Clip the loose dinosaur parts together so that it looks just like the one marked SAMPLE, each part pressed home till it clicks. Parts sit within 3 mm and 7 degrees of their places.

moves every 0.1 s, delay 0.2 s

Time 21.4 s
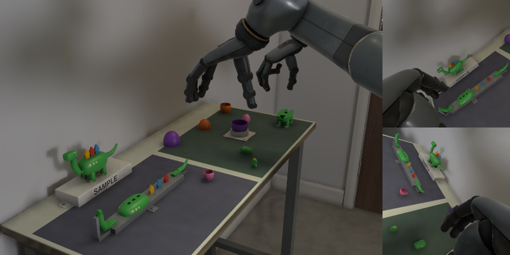C523 R566607582500600501401500489045t517515624i526576625m506577625r487540567e667603600 L520579477500600501586500449096t517513622i529394623m506393625r482393621e575547380

R483530501500478501500i500498500m500499500
R483530500500479501500t500510499i500495499m500495499r500500499
R483530501500479500500t500502500i500500499m500499500r500499500
R484530501500478500500t500501500i500501500
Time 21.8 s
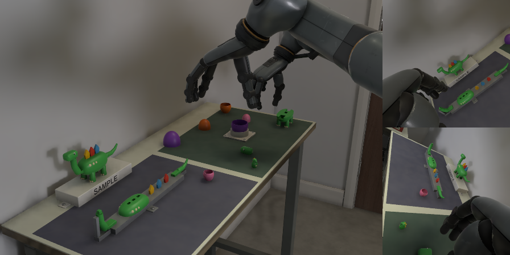C523 R558620583500600501410500457040t517517624i526574625m506575625r487540567e660606598 L519579477500600501586500449096t517513622i529394623m506393625r482393621e575547380

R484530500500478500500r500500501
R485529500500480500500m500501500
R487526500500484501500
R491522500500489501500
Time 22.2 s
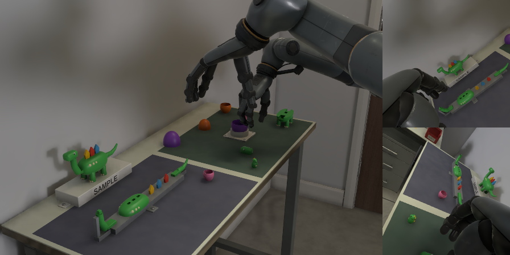C523 R551634583500600500429500430037t517520624i526574625m506573625r487540567e650608596 L519579477500600501586500449096t517513622i529394623m506393625r482393621e575547380

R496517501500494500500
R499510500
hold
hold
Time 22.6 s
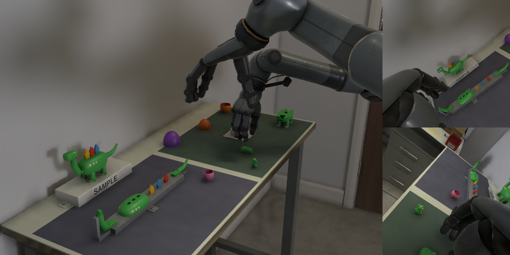C523 R547643584500600499440500420038t517520624i526574625m506574624r487540567e645609594 L519579477500600501586500449096t517513622i529394623m506393625r482393621e575547380

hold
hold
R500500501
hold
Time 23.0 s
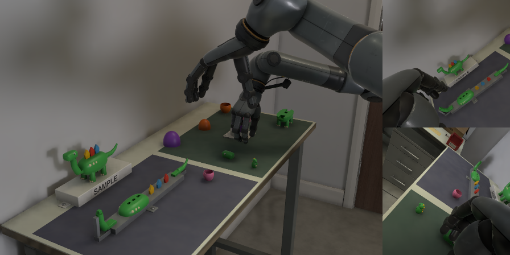C523 R547643584500600500440500420038t517520624i526574625m506574624r487540567e646609594 L520579477500600501586500449096t517513622i529394623m506393625r482393621e575547380

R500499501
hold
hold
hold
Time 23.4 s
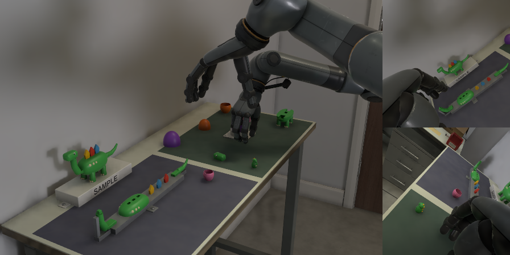C523 R547643584500600500440500420038t517520624i526574625m506574624r487540567e646609594 L520579477500600501586500449096t517513622i529394623m506393625r482393621e575547380

R485497491
R469495483501501500500
R461497478501503500500
R459500477500503500500
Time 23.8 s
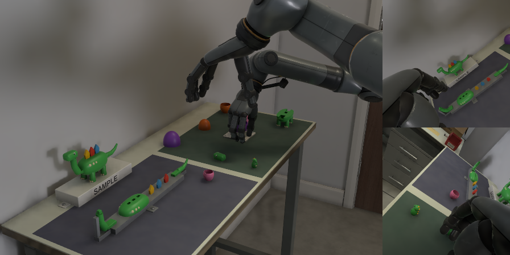C523 R540642581500600500439500421038t517520624i526574625m506574624r487540567e639608592 L520579477500600500586500449096t517513622i529394623m506393625r482393621e575547380

R467503482500502500500
R479505488501502500500
R490504494
R498502499
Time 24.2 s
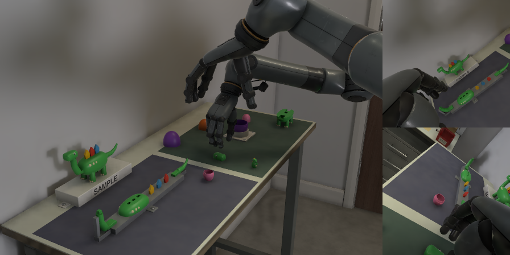C523 R526643573501600500436501423038t517520624i526574625m506574624r487540567e626606586 L519579477500600501586500449096t517513622i529394623m506393625r482393621e575547380

hold
hold
R499508505500501500500
R498516507500502500500
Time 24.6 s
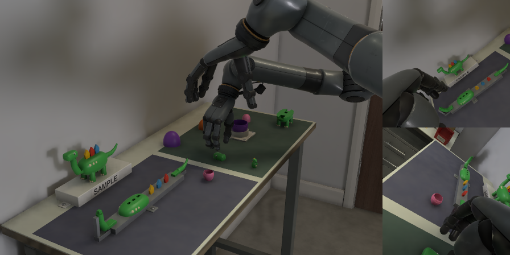C523 R525643573500600500436501423038t517520624i526574625m506574624r487540567e626606585 L520579477500600501586500449096t517513622i529394623m506393625r482393621e575547380

R498519505
R499517502
R501512500
R501507499
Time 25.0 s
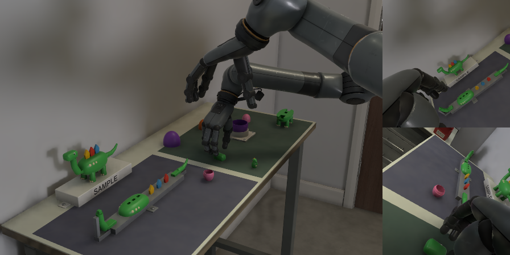C523 R525651575501600500434500424038t517520624i526574625m506574624r487540567e625608584 L519579477500600501586500449096t517513622i529394623m506393625r482393621e575547380

R500503500
hold
R500500500
hold
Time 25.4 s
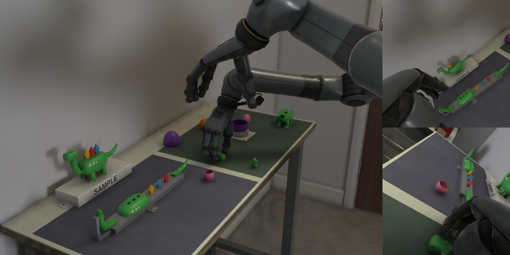C523 R525653575500600500434500425038t517520624i526574625m506574624r487540567e625608583 L519579477500600501586500449096t517513622i529394623m506393625r482393621e575547380

Rt500503500i500497500m500497500
Rt500506500i500495500m500495500
hold
Rt500505500i500495500m500495500
Rt500504500i500495500m500495500
Rt500504500i500495500m500495500
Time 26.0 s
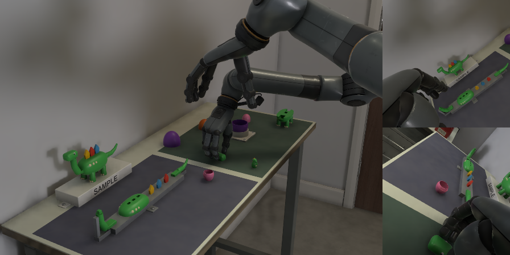C523 R525653575500600500434500425028t517525624i526569625m506569624r487540567e625608583 L519579477500600501586500449096t517513622i529394623m506393625r482393621e575547380

Rt500504500i500495500m500495500
Rt500505500i500495500m500495500
Rt500501500i500499500m500499500
Rt500508498i500497499m500497499r500500498
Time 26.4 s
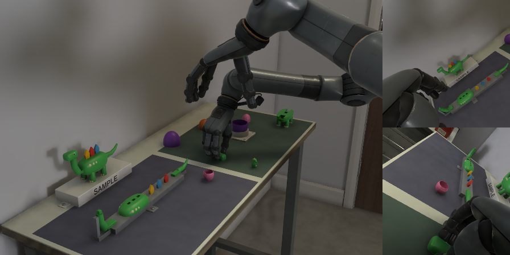C523 R525653575500600500434500425020t517528624i525564625m506564625r487540567e625608583 L519579477500600501586500449096t517513622i529394623m506393625r482393621e575547380

Rt501515495i500494497m500495497r500500497
Rt502519493i499491497m500492496
R500499500t502518494r500500497
R500491500i499490497m500491496r500500497
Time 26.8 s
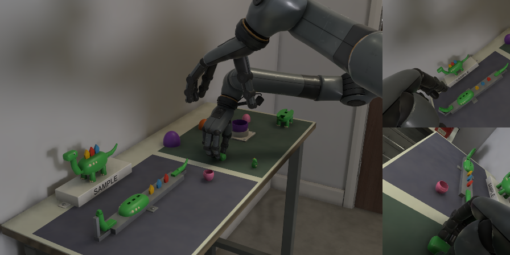C523 R525653575500600500434501425017t517530623i525564624m506564624r487540565e625608583 L519579477500600501586500449096t517513622i529394623m506393625r482393621e575547380

R500480500i499489497
R500466500m500491497r500500497
R499456500
R493452500
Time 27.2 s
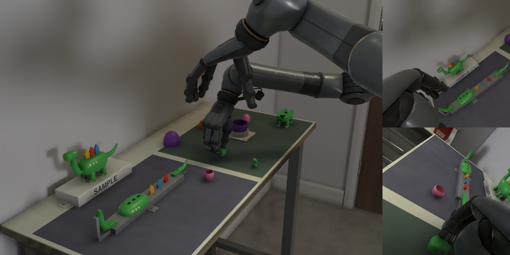C523 R525644575500600500434501424017t517530623i525563625m506563624r487540561e625606585 L519579477500600501586500449096t517513622i529394623m506393625r482393621e575547380

R486452499t502518495i499490497r500501497
R474458496
R464467494
R461475495
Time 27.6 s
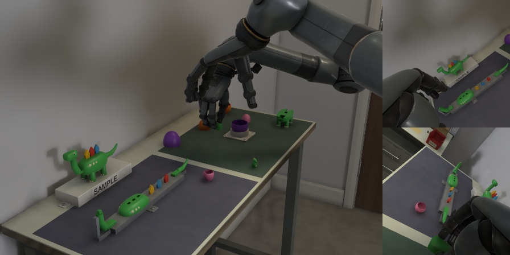C523 R518624574500600500434500425017t517530623i525563625m506563624r487541558e617596584 L520579477500600501586500449096t517513622i529394623m506393625r482393621e575547380

R464480495r500501499
R476487496501501500500
R491494499
hold
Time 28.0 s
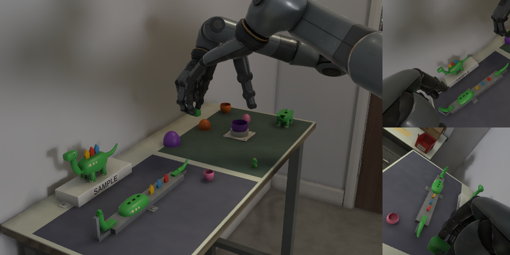C523 R504614572501600500434500425017t517530623i525563625m506563625r487542557e601579572 L519579477500600501586500449096t517513622i529394623m506393625r482393621e575547380

hold
hold
hold
hold
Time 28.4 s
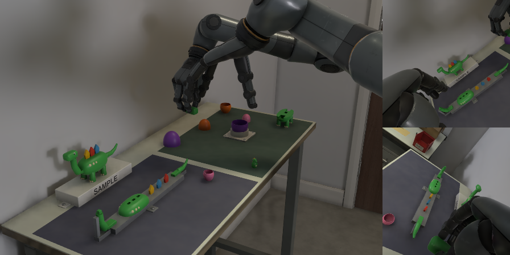C523 R504614573501600500434500425017t517530623i525563625m506563625r486542557e601579572 L520579477500600501586500449096t517513622i529394623m506393625r482393621e575547380

R500500499
hold
hold
hold
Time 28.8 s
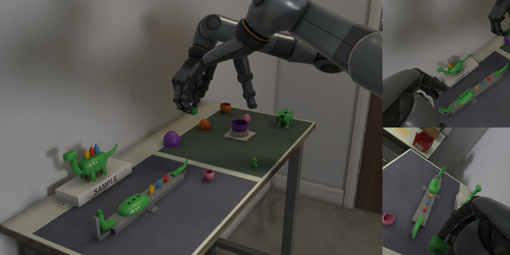C523 R503614572501600500434500425017t517530623i525563625m506563625r486542557e601579572 L520579477500600501586500449096t517513622i529394623m506393625r482393621e575547380

hold
R500500500 B501500504
B504500515
B508500529
R498501498500499500500 B512500543
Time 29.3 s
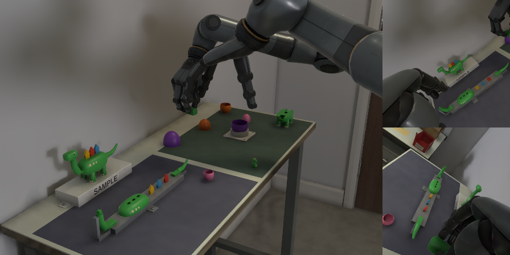C523 R502614571500600500435500424017t517530623i525563625m506563625r486542557e599579571 L519579476500600501587500450096t517513622i529394623m506393625r482393621e575547379

L498501497 B515501554
R498500498 B518501563
R500499498 B520501569
B521501572
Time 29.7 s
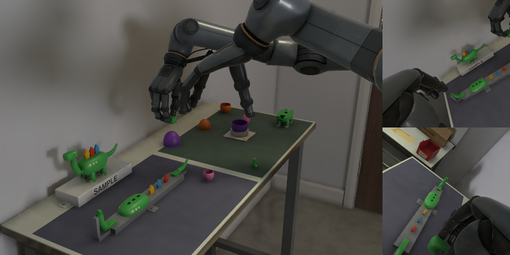C523 R482614548500600500448500414017t517530623i525563625m506563625r486542557e579579563 L515579457500600501593500464096t517513622i529394623m506393625r482393621e586547371

R500500500 B521502575
B521502574
B520502570
B518501562
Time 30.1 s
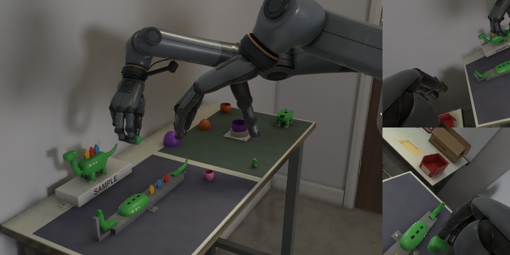C523 R462614512500600500469500405017t517530623i525563625m506563625r486542557e553579548 L514579430500600501599500486096t517513622i529394623m506393625r482393621e603547362

B516501554
B513501544
B509501532
R501499502 B505500518
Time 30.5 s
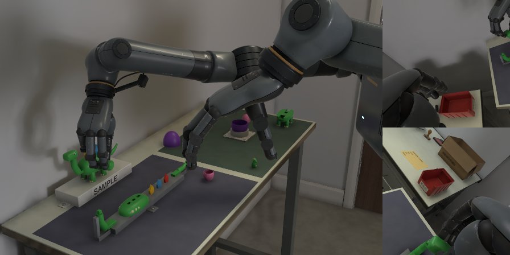C523 R452614481500600500485500401017t517530623i525563625m506563625r486542557e536579533 L518579410500600501600500503096t517513622i529394623m506393625r482393621e617547358

L501499502
R501500503 L500499503
hold
R499500501
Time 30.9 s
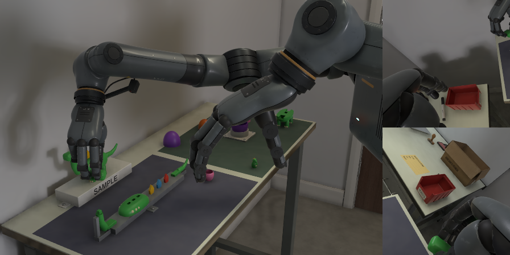C523 R452614475500600500489500401017t517530623i525563625m506563625r486542557e533579530 L519579406500600501600500507096t517513622i529394623m506393625r482393621e619547357

hold
hold
hold
hold
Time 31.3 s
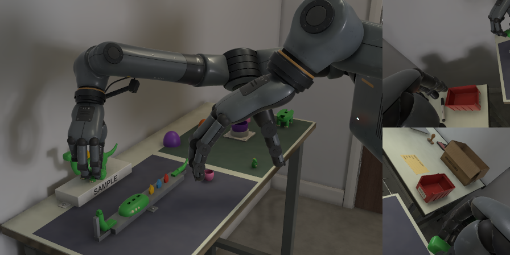C523 R451614476500600500488500401017t517530623i525563625m506563625r486542557e533579530 L518579406500600501600500506096t517513622i529394623m506393625r482393621e619547357

R500499500 L500499500
R500495500e500495500 L500495500e500495500
R500488500e500489500 L500488500e500488500
R501481500e500482500 L501482500e500482500
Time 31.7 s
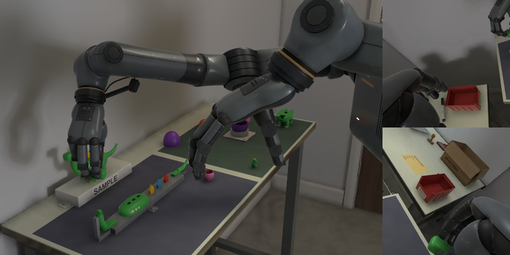C523 R451613476500600500488500401017t517530623i525563625m506563625r486542557e533578530 L518578406500600501600500506096t517513622i529394623m506393625r482393621e619546357

R501477500e500478500 L501477501e500479500
R500474501e500477500 L501473501e499478500
R500475501e500477500 L500475500e499479500
R500478500e500478500 L499478500e500479500
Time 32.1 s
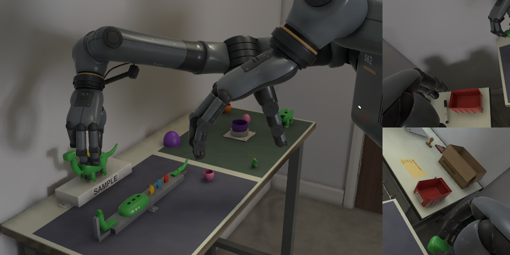C523 R451603476500600500488500401017t517530623i525563625m506563625r486542557e533569530 L519568406500600501600500506096t517513622i529394623m506393625r482393621e619537357

R500481500e500480500 L500481500e500479500
R500480500e500479500 L500480500e501479500
R500480500e500480500 L500480500e501480500
R500480500e500481500 L501481500e500481500
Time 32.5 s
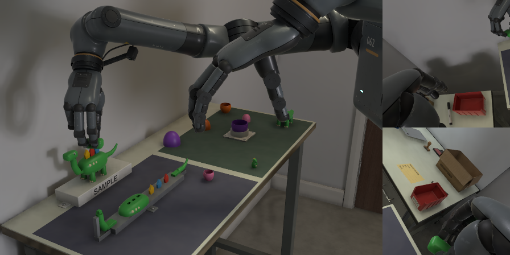C523 R451594476500600500489500401017t517530623i525563625m506563625r486542557e533559530 L518558406500600501600500506096t517513622i529394623m506393625r482393621e619528358

R500481500e500482500 L500481500e500481500
R500482500e500482500 L500482500e500482500
R501484500e500483500 L500484500e500483500
R500488500e501485500 L500488500e501483499
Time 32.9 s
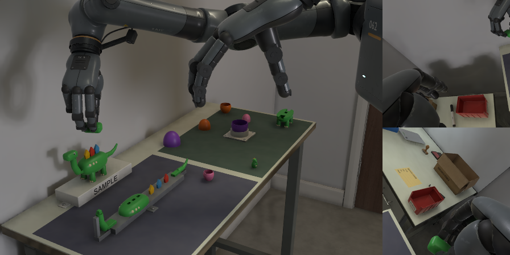C523 R451586476500600500488500401017t517530623i525563625m506563625r486542557e533551530 L519550406500600501600500506096t517513622i529394623m506393625r482393621e619520358

R500495500e501492500 L500494500
Rt503518495m500490496
R500500500
hold
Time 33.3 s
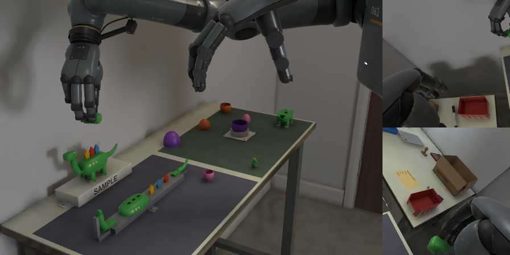C523 R451583476500600500488500401017t517530623i525563625m506563624r486542557e533547530 L519547406500600501600500506096t517513622i529394623m506393625r482393621e619515357

hold
R500507500500512500500
R500515499500524501500
R501520500500528501500
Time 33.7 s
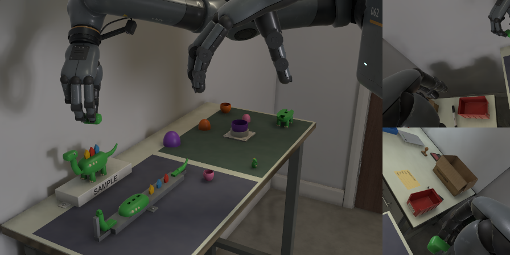C523 R451584476500600500481501402017t518530624i525563625m506563624r486542557e533550532 L518547406500600501600500506096t517513622i529394623m506393625r482393621e619515357

R501520500500529501500
R501521499500530500500 L501500500
R501520497499530500500
R501520497500530501500
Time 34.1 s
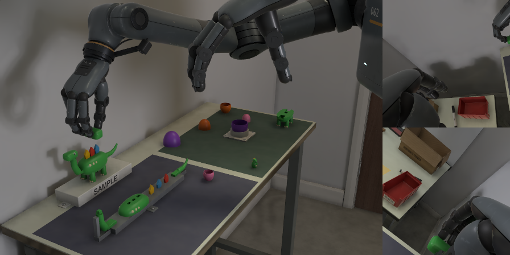C523 R451593476500600501441501420017t518530624i525563625m506563624r486542557e537564542 L519547407500600501600500506096t517513622i529394623m506393625r482393621e619515357

R501520498500530501500
R501521499500530500500
R501521499500530500500
R501520498501530501500
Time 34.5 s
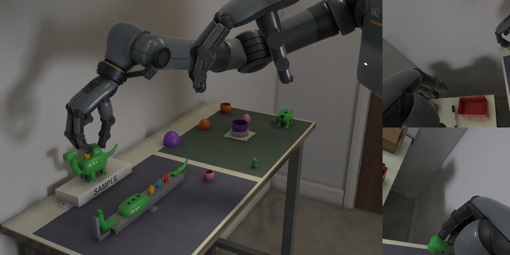C523 R452603475501600501411501455017t518530624i525563625m506563624r486542557e541572542 L519547406500600501600500506096t517513622i529394623m506393625r482393621e619515357

R501521498501530500500
R501521499501530500500e503504480
R501521499501530500500e502502477
R500521499501530501500e502500473
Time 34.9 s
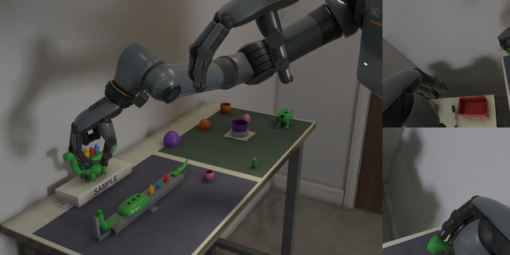C523 R452612475501600501400501500017t518530624i525563625m506563624r486542557e543577534 L519547406500600501600500506096t517513622i529394623m506393625r482393621e619515357

R501522499501529501500
R501522499501525500500
R501520499500520500500 L500500500
R501513500500511500500
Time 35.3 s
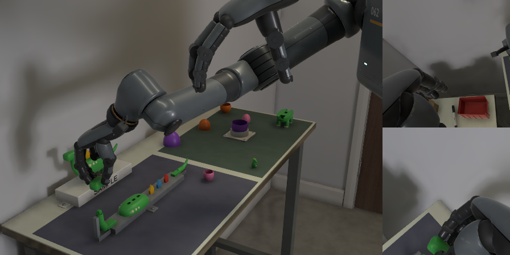C523 R452622474501600501409501541017t518530624i525563625m506563624r486542557e544576522 L519547406500600501600500506096t517513622i529394623m506393625r482393621e619515357

hold
hold
Rt501518494m500492496r500501500
hold
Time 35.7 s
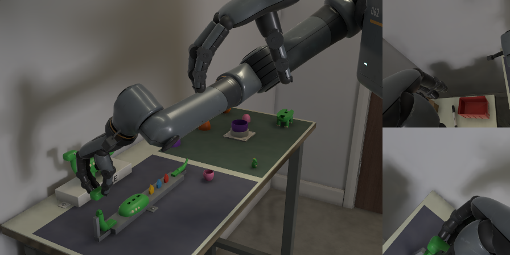C523 R452625474501600501413501550017t518530624i525563625m506563624r486542557e545575518 L519547406500600501600500506096t517513622i529394623m506393625r482393621e619515357

hold
R496510502
R493519504499498500500
R495518504
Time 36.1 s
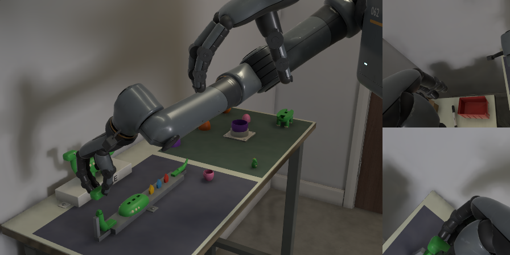C523 R451627475501600501413501550017t517530624i525563625m506563624r486543557e545575517 L519547406500600501600500506096t517513622i529394623m506393625r482393621e619515357

R498513502
R499509500
R500506500
R500504500
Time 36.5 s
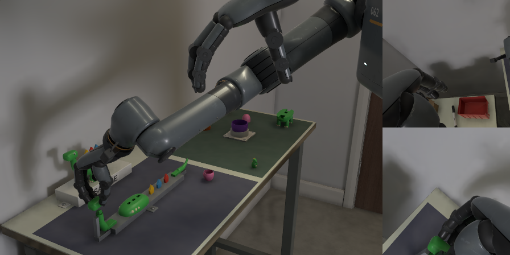C523 R449633476501600500413501549017t517530624i525563625m506563624r486543557e546575515 L519547406500600501600500506096t517513622i529394623m506393625r482393621e619515357

hold
R500501500
hold
hold
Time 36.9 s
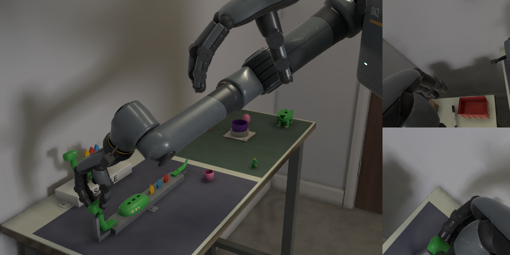C523 R449634476501600500413501549017t517530624i525563625m506563624r486543557e546575514 L519547406500600501600500506096t517513622i529394623m506393625r482393621e619515357

hold
R500500500499501501500
R500501501498502501500
R500501501499501501500
R500501500
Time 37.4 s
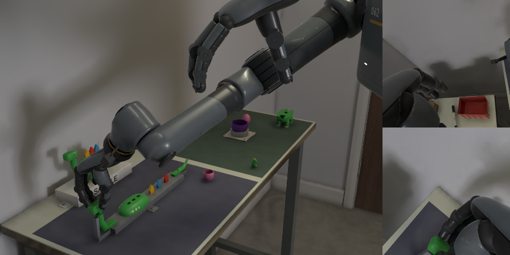C523 R449635476500600498413501550017t517530624i525563625m506563624r486543557e546576515 L519547406500600501600500506096t517513622i529394623m506393625r482393621e619515357

hold
hold
R501500499
R502501499
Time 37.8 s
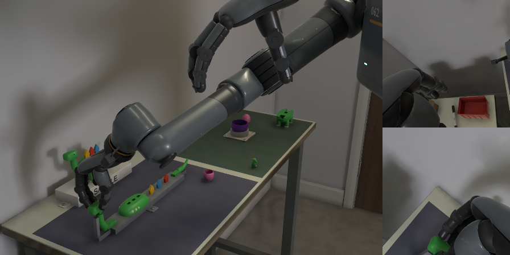C523 R449635476500600499413500550017t517530624i525563625m506563624r486543557e546576515 L519547406500600501600500506096t517513622i529394623m506393625r482393621e619515357

R501501500
R499500501
R498500501
R498500501
